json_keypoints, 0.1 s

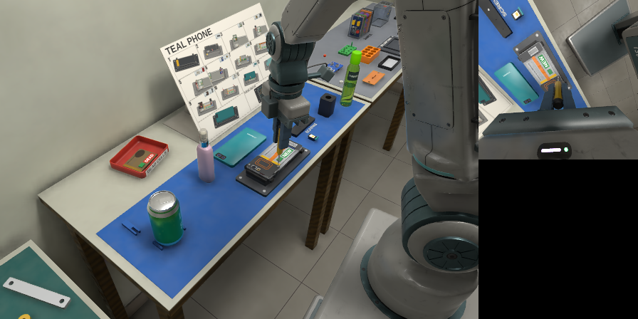R 390 -146 853, 0 1 -100, -86 51 1, 14. Base. Camera 120 431 1359, 41 -62 -67, -84 -55 0
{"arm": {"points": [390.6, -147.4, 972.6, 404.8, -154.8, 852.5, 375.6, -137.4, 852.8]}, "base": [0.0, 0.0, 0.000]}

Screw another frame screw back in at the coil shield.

{"arm": {"points": [389.0, -146.3, 970.6, 393.8, -153.9, 850.5, 384.7, -136.1, 850.7]}, "base": [0.1, 0.0, 0.000]}
